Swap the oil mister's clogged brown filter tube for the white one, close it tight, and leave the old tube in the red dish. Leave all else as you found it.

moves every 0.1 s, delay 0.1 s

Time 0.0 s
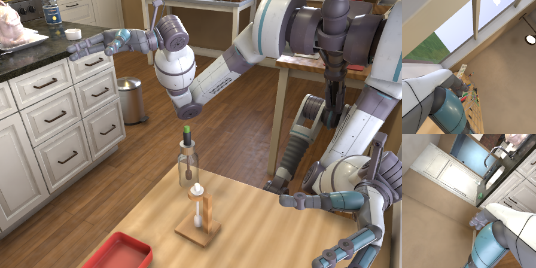C533 R428569458452504412413515548119t521486652i530630654m506630655e484660554 L544606336401507487488504599119t521513652i530370654m506370654e604683452

hold
B499498500
B496493500
B492485500
B488478500
B484472500
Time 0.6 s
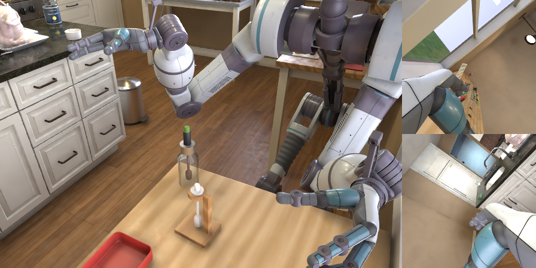C533 R425569463452505412413515548119t521486652i530630654m506630655e481660560 L542606341401507488488504599119t521513652i530370654m506370654e602683457

B482468500
B481466500
B481466500
B482467500
B484470500
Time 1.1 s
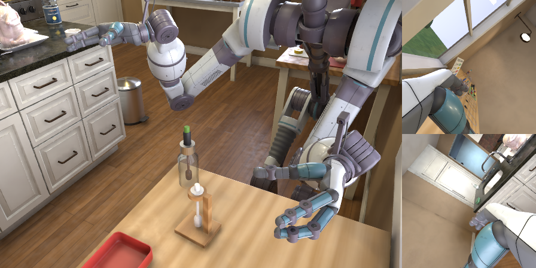C533 R418569480452504412413515548119t521486652i530630654m506630655e475660574 L534606357401507488488504599119t521513652i530370654m506370654e595683472

B486475500
B489481500
B493488500
hold
hold
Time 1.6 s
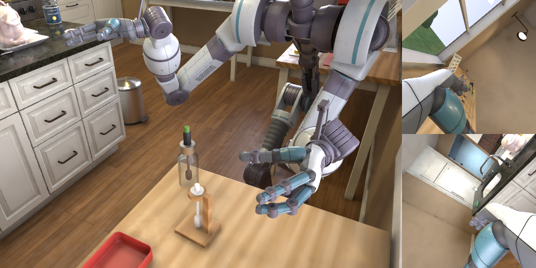C533 R412569492452504412413515548119t521486652i530630654m506630655e469660587 L529605369401507487488504599119t521513652i530370654m506370654e589683485

hold
hold
hold
hold
hold
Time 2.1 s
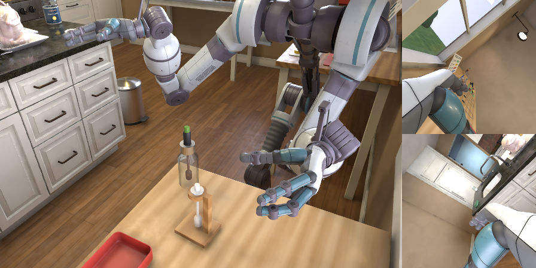C533 R413569491452504412413515548119t521486652i530630654m506630655e469660587 L529606368401507488488504599119t521513652i530370654m506370654e589683485

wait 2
Li498500500m500510500
Li496500500m500537493
Li493500499m501564468
Li494500499m502561450
Lm503536449
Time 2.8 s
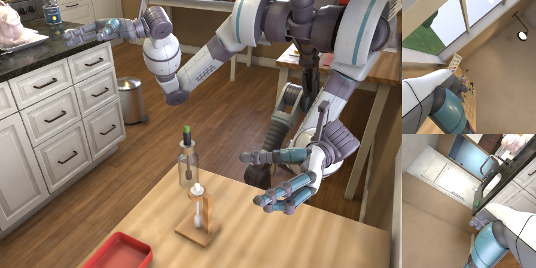C533 R413569491452504412413515548119t521486652i530630654m506630655e469660587 L529606368401507487488504599103t521514652i526371653m505410645e589683485

Lm502512469
hold
Lm500501496
hold
Lm500500499
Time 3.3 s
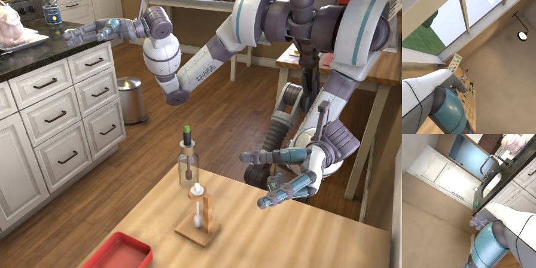C533 R413569491452504412413515548119t521486652i530630654m506630655e469660587 L529606368401507487488504599085t521514652i522371653m508446593e589683485

hold
Rt500502501i500498501m500498500 L500497501500500502500t500498501i499510502
R503501498502498500500t500505501i500494501m500494500 L499488504501502507500t500494501i499512502e507502496
R505502496503496499500t500509501i500491501m500491500 L498477509503504513500t500491501e516505491
R507502494504494499500t500510501i500490500m500489500 L497466513505506519500t500489501i500505500e522506487
R509503492505492498500t500511500i500491500m500489500 L496458516506507525500t500498501i500502500e523506486
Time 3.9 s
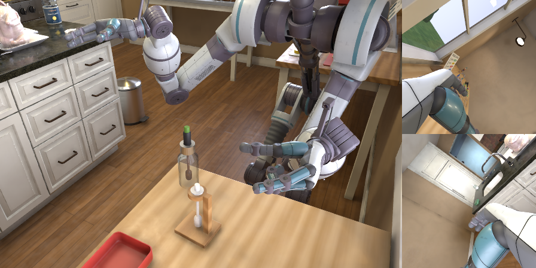C533 R415570489457508410411514544105t522495653i530620655m506621654e468659588 L528596372401490492492498600070t521505654i521383655m508446593e594685482

R511504490507490498500t500510500i500491500m500489500 L495453518506509528500t500492502i501511502m500500498e522505485
R512505489508489498500t500511500i500490500m500489500 L496453520507510529500t500505498i500501500m500500501e519503486
R513505487509488498500t500502500i500500499m500499500 L498453521509512530500t500500499m500500501e517502486
R514506486510487498500t500511500i500495500m500497500 L501455521510513531500m500500501e515501487
R515506486510487498500t500501500i500499500m500498500 L503458521510515531500t500498500e514500486
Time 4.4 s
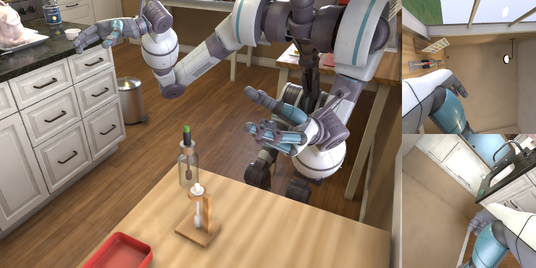C533 R422574482476523406405512527083t522508653i530611654m506610654e463652593 L527570382419442504515486598068t522504654i521385655m508446593e603686475

R515505486509487498500t500503500i500494500m500495500 L505461521510517530500t500496500i500499500e512500486
R515505486509487499500t500502500i500498500m500499500 L507465520511518529500t500497501i500503501e512499486
R515505486510486499500t501516499i500490500m500496499 L508468519512519528500t500487501i501515501m500500497e507499490
R515505486510486499500t500500499i500498500m500498500 L509472519512521528500t500500499i500499500m500500499e504499493
R515506485510487499500t500497500 L510476518513522527500t500501500i500499500e497499498
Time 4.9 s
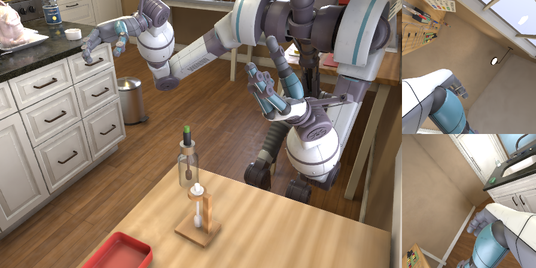C533 R431577475498540408401511506063t522519653i530601655m506605654e457643596 L532550393462408509554486583055t522495654i522393656m509446591e607686470

R515506484509487500500 L511480515513523526500t499505499i499491499m500500502e497499498
R515506484509486501500 L511483513513524526500e498499498
R515505484510486501500i500501500 L510487511513525526500t500500499
R515505484510486501500 L509490510513526525500i500499500
R516506484509487502500 L508493509514527524500
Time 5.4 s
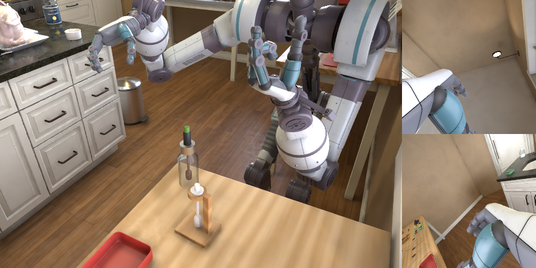C533 R440581467519556419402510484072t522512653i530604654m506605654e449633595 L540541399509401491587504549064t521499653i521385655m508446593e604685470

R516506483509487503500 L507495508514527524500
R516506483509486503500 L506498506514527523500e514499483
R516506482509486504500 L504501503513528523500e534496458
R518506481510486505500 L502506500514528522500e542490444
R518506481510486505500 L500507501514528522500e538485443
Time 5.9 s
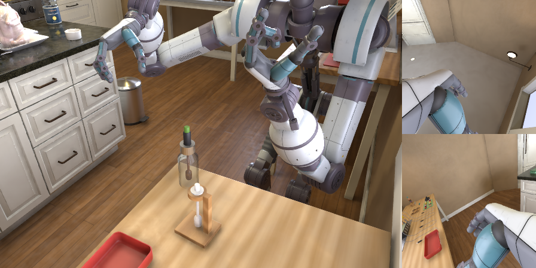C533 R449585460531568434407508464072t522512653i530604654m506605654e444626590 L543541401535416459594534511064t521500653i521385655m508446593e608684465

R518506482509486505500 L498509502515528522500e529483452
R516506484507487505500 L496509502513525520500e517486467
R509503491504492503500 L497506501508514511500e507493484
Le502498495
L501500500500500500500
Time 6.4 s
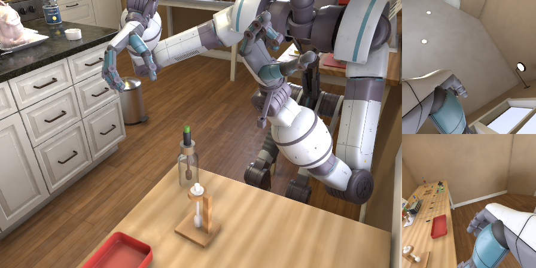C533 R457588453537578450415507447072t522512653i530604654m506605654e440621579 L542547400536439430578561487064t521500653i521385655m508446593e621678445

hold
L500500500
R502501497501499501500 L499502500502503503500
R509504490504493503500 L495508501507513511500e497500500
R516506484506488505500 L492514501513523518500e497499499
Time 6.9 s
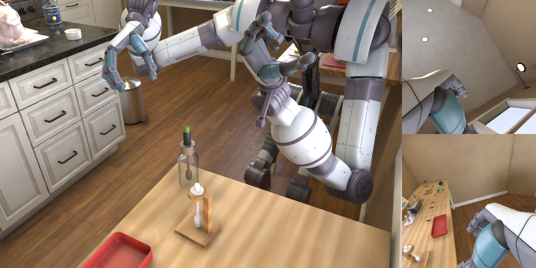C533 R457588453537579451416506446073t522512653i530604654m506605654e440621579 L542547400536441427576564485064t521500653i521385655m508446593e621678445

R519507481508486507500 L490517501516527521500e498497495
R521508481508485508500 L489519502517527522500e496500501
R521508481507485509500 L487521503517526522500e496500500
R520507481506485509500 L485524505518525522500e495502506
R520507481505486509500 L484525506519524522500e496501503
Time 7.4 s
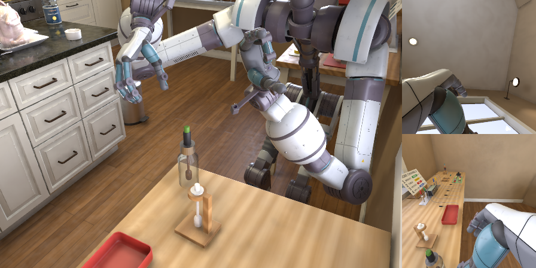C533 R469593443534590474434504425073t522512653i530604654m506605654e438618560 L534560400508479402531594483064t521500653i521385655m508446593e619678445

R521507482505486509500 L483527507520523522500e497501503
R521508482505485510500 L483529508521522522500e498501502
R521507482504485510500 L482531510522522523500e500500500
R521508482504486510500 L481534512523521523500e501499497
R522508482503486510500 L481537514525519522500e499503505
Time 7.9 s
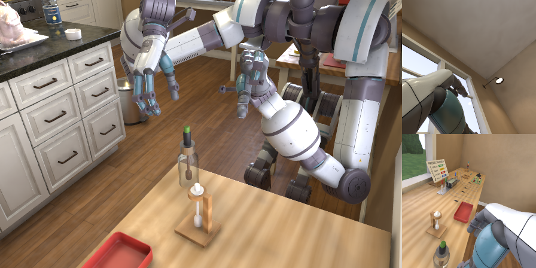C533 R479598435522597490456501410073t522512653i530604654m506605654e438616545 L523578405469512406488598516064t521500653i521385655m508446593e619678445

R521508482503485510500 L482540516527517522500e499505508
R520508483503486510500 L484542518528516522500e501503507
R519507485502487509500 L486544520529513521500e501506511
R518506486502489508500 L489546522530510519500e500508517
R514505489502491506500 L491547524529507517500e499515532
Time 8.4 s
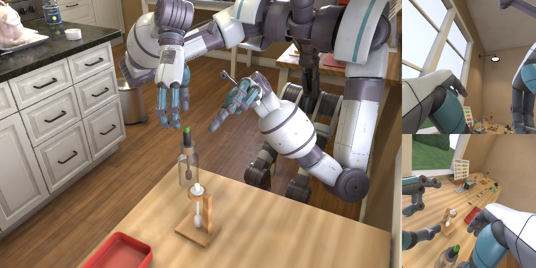C533 R488601427507600498477499403073t522512653i530604654m506605654e440614535 L514599414439532427465571561064t521500653i521385655m508446593e620680449

R510504492501492505500 L495547524529504516500e500520548
R507504495500494504500 L498549526529502514500e500521559
R505502497500497502500 L501547526528500513500e502518559
L503546525526499511500e504515557
R501500499 L504541522523498509500e505511551
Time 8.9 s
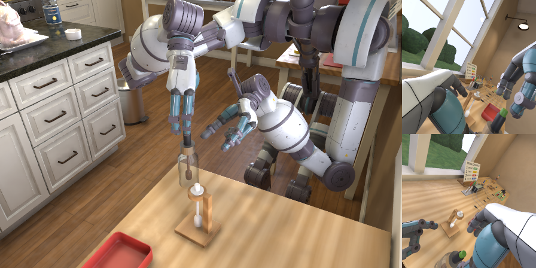C533 R492603424500600500487500401073t522512653i530604654m506605654e442613528 L512627430424544452454515588064t521500653i521385655m508446593e621691479

L504531516518498506500e505506539
L503519510512498503500e503503525
L501509505e500501511
L500503502502500500500
hold
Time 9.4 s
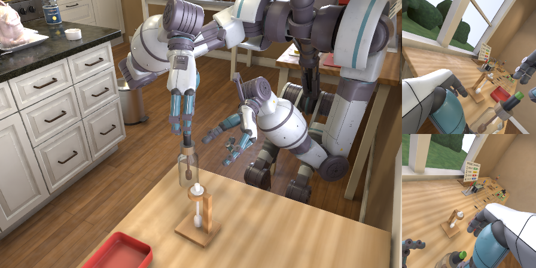C533 R492603424500600500487500401073t522512653i530604654m506605654e442613528 L513637435421547459452495588064t521500653i521385655m508446593e623692491

hold
R500509502t500502500i500497500m500498500 L490504497t500496500i500501500
R500519504t500505500i500495500m500495500 L480509494t500494500i500504500
R499529505i500495500m500495500 L472513491t500494500e488497487
R498533505t500504500i500495500m500495500 L471515489t500494500i500504500e490495469
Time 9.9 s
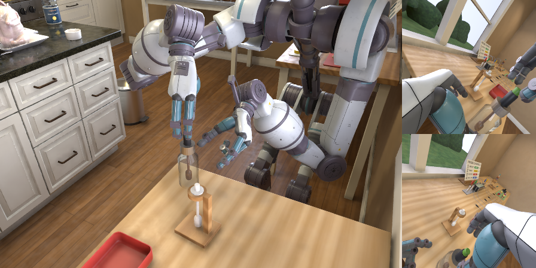C533 R492610425500600500487500401065t522515653i530600654m506601655e442617532 L506640433421547459452495588057t521495653i521388655m508446593e619692489

R499535503t500504500i500495500m500495500 L473514488t500495500i500504500e491495471
R500532501t500504500i500495500m500495500 L477512488t500495500i500504500e490496484
R500524500t500504500i500495500m500495500 L480507490t500495500i500504500e489497494
R500517501t500504500i500495500m500495500 L485505492t500495500i500504500e491498496
R500509500t500504500i500495500m500495500 L492502496t500495500i500504500
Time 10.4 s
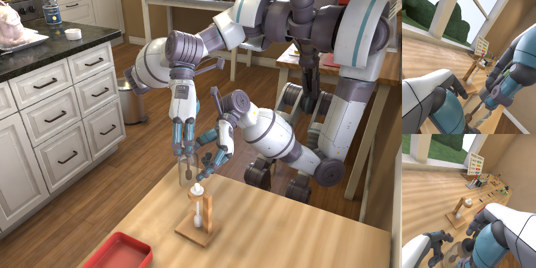C533 R492624426500600500487500401053t522520653i530593655m506594655e443623538 L495645427421547459452495588048t522488653i521393655m508446593e615690481

Rt500504500i500495500m500495500 Lt500496500i500504500
R501500500t499504500i500495500m500495500 L500499500t500496500i500504500
Rt499504500i500495500m500495500 Lt500496500i500504500
R500500500t500505500i500495500m500495500 Lt500496500i500505500
Rt500505500i500495500m500495500 Li500505500
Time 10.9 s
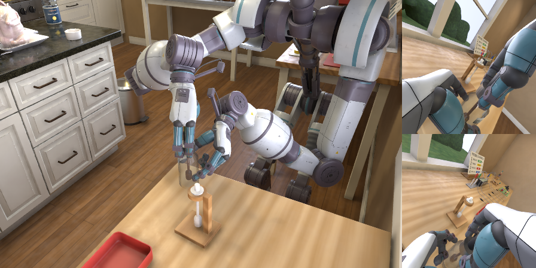C533 R492625426500600500487500401040t521526653i530585655m506586655e443624539 L494645427421547459452495588039t522482653i521399655m508446593e613690480

Rt500501500i501500500m500495500 Lt500502500i500505500
Ri500501500m500495500 Lt500502500i500505500
Rt501513497i500492498m500497498 Li501505500
Rt502526494i499484496m500494497 Li501505500
Rt502524494i500486496 Lt500494500i501506499m500500499
Rt502523494i499486496 Lt501481498i502518497m500500496
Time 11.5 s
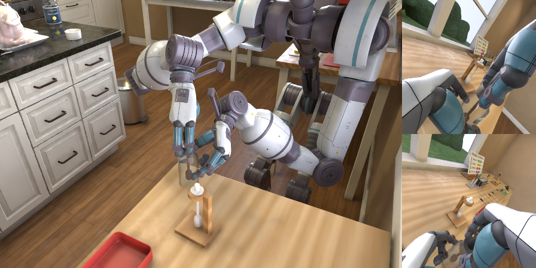C533 R492625426500600500487500401034t521529653i530583654m506582654e443624539 L493645427421547459452495588036t522483653i522406655m509446593e613690480

Rt502525494i499485496m500493498 Lt502469494i504529493
Ri499484496 Lt503466492i505532491m500500496
R500500500500499500500t502526493m501492497 Lt502465492i505534490m500500496
R500500500500496500500i500483495 Lm500500496
R500500500500491500500t502527493i499482495m501491497 Lm500500496
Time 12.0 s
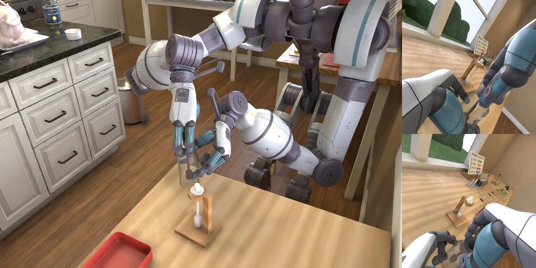C533 R492625426500600500488500401033t521529653i530583655m505583654e443624539 L493645427421547459452495588032t522479653i522408654m509445588e613690480

R500500500500483500500t502527492i499482494 Lm500500496
R500500500500474500500t502531491i499480493m500490496e494491510
R500500501500463500500t500533489i500478492e491483510 Lm500500496
R499500501500454500500i500478493e486469508
R499500500500451499500e489472497
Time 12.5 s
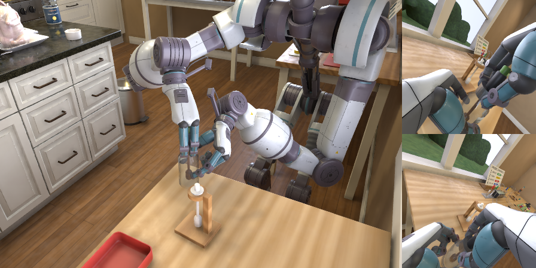C533 R492625426499600501533501406032t524530653i530583654m505581654e439617543 L493645427422547459452495587032t522480653i522409654m509445581e613689480

R499500500500452499500 Lm500499498
R500500500500450499500
R500500500500447499500
R500500500501446499500
R500500500501445500500t499532490e513488449
